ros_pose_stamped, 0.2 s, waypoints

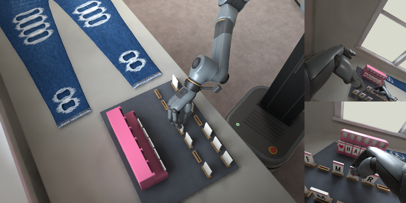R 601 -220 77, 28 35 -89, 91 -39 14, 1, tips 17 38 125, 24 57 125, 6 55 126, -13 41 67. L 528 152 398, 23 -85 -47, -96 -26 0, 96, tips 17 13 122, 29 -106 124, 6 -107 125, -18 -107 121. Camera 950 14 946, -34 -37 -86, -69 72 -4
right_pose: {position: {x: 0.6005, y: -0.2200, z: 0.0774}, orientation: {x: -0.802, y: -0.550, z: -0.222, w: 0.066}}
right_gripper: {position: 0.0013}
right_thumb: {thumb_x: 0.0169, thumb_y: 0.0382, thumb_z: 0.1245}
right_index: {index_x: 0.0244, index_y: 0.0566, index_z: 0.1246}
right_middle: {middle_x: 0.0056, middle_y: 0.0554, middle_z: 0.1255}
right_ring: {ring_x: -0.0131, ring_y: 0.0405, ring_z: 0.0667}
left_pose: {position: {x: 0.5276, y: 0.1516, z: 0.3982}, orientation: {x: 0.681, y: -0.520, z: 0.409, w: 0.314}}
left_gripper: {position: 0.0960}
left_thumb: {thumb_x: 0.0168, thumb_y: 0.0126, thumb_z: 0.1220}
left_index: {index_x: 0.0291, index_y: -0.1059, index_z: 0.1235}
left_middle: {middle_x: 0.0056, middle_y: -0.1069, middle_z: 0.1246}
left_ring: {ring_x: -0.0180, ring_y: -0.1070, ring_z: 0.1210}

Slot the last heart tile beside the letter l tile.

right_pose: {position: {x: 0.6006, y: -0.2200, z: 0.0787}, orientation: {x: -0.802, y: -0.550, z: -0.222, w: 0.066}}
right_gripper: {position: 0.0000}
right_thumb: {thumb_x: 0.0169, thumb_y: 0.0411, thumb_z: 0.1229}
right_index: {index_x: 0.0245, index_y: 0.0531, index_z: 0.1245}
right_middle: {middle_x: 0.0056, middle_y: 0.0540, middle_z: 0.1239}
right_ring: {ring_x: -0.0132, ring_y: 0.0405, ring_z: 0.0665}
left_pose: {position: {x: 0.5277, y: 0.1516, z: 0.3981}, orientation: {x: 0.681, y: -0.519, z: 0.409, w: 0.314}}
